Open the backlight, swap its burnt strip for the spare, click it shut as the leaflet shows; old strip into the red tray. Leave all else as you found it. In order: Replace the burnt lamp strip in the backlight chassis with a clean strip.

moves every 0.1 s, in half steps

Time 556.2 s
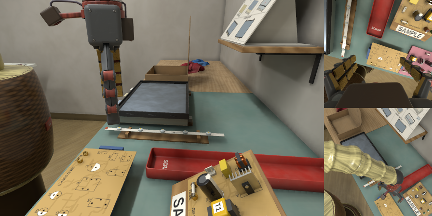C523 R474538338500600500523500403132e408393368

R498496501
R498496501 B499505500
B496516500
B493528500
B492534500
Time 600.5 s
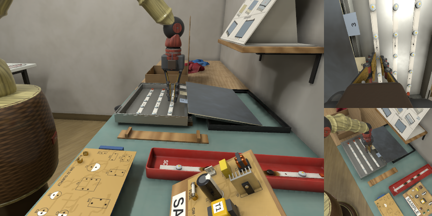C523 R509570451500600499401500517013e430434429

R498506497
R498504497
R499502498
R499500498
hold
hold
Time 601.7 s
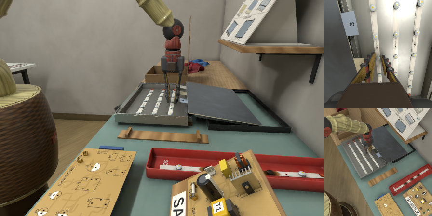C523 R509572451500600500401500517021e431435429

R498486497
R498464497
R500438500
R497422502
R495432506496486495491
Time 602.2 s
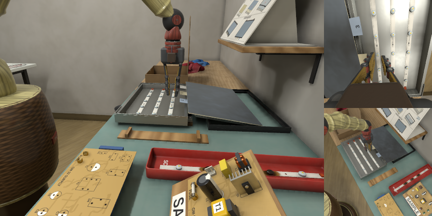C523 R509561452501600500401501517022e426429428

R495456506489460488500
R494480509483438480500
R494486512482430476500
R492488513482428476500
R491488512482428476500
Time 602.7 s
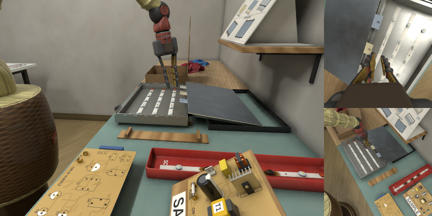C523 R508555455521597491408516464015e416422431

R492492513482428476500
R493492518482428476500
R493494518476432478500
R492496516466438478500e486502521
R493498518458442477500e488508531
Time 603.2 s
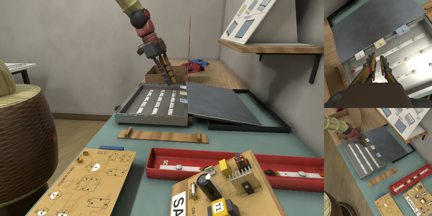C523 R506554459546588491454516413013e407418433

R496498518453444478500
R498498517452444476500
R498496517454444475500
R498498517454444475500
R500500517451444474500
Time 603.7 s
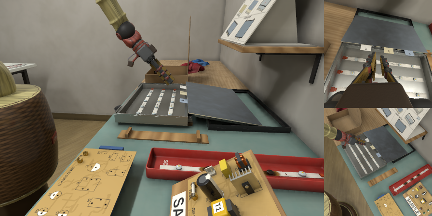C523 R506554465570570486504477403013e403423439

R502500516446448475500
R502500516440456477500
R504502515433464478500
R505502514432468476500
R505502514432468476500
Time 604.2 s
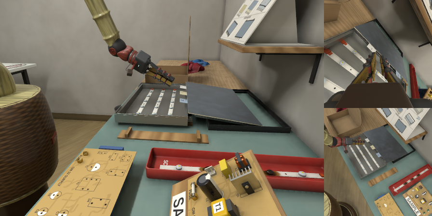C523 R507555470587546484528426438013e405432448

R504500512433466478500
R504502509436468478500
R505502506442472479500
R506510505453478480500
R509524506475488484500
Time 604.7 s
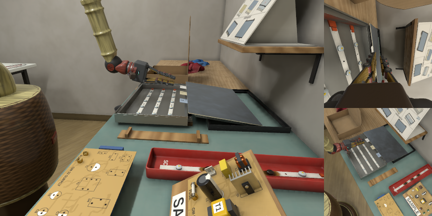C523 R508557474597522490522402495013e411444456

R515534506492498486500
R514534505499500488500
R508526501500500490500
R503510498
hold
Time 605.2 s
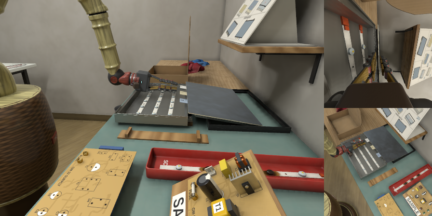C523 R511564475599514491514401499013e416456460

hold
hold
R513500498
R528500494
R535500494
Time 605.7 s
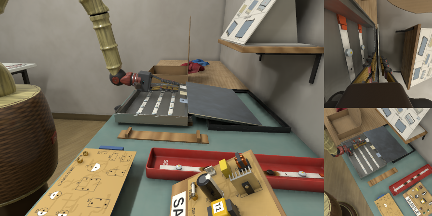C523 R514565475599514491514401499013e418457459

R532502496
R526500495
R518498494
R508496497
hold
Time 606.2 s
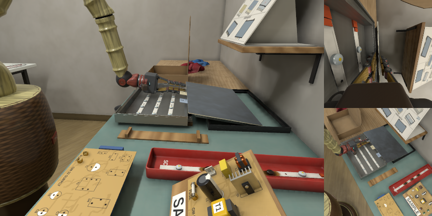C523 R521566474599513491513401499013e421460458

hold
R499496498500500500487
hold
hold
hold
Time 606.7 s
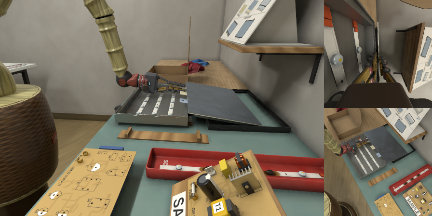C523 R521566474599512491512401499004e421460458

hold
hold
hold
hold
hold
hold
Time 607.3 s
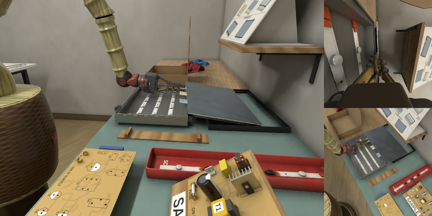C523 R521566474599512491512401499000e421460458

R498492497
R498488497
R498482497499500496500
R499476498500500493500
R500466500497500490500
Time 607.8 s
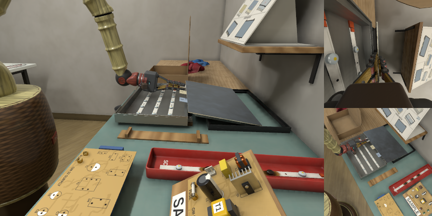C523 R521563474599512491512401498000e421458457

R500460500496500485500
R499460498494500482500
R499464498494500482500
R499464498495500484500
R499466498496500485500
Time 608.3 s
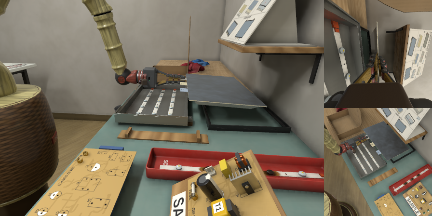C523 R521555474600500491500400501000e420457457

R490472497498500487500
R480480500
R468488501498500494500
R462490503
R450494503496500495500
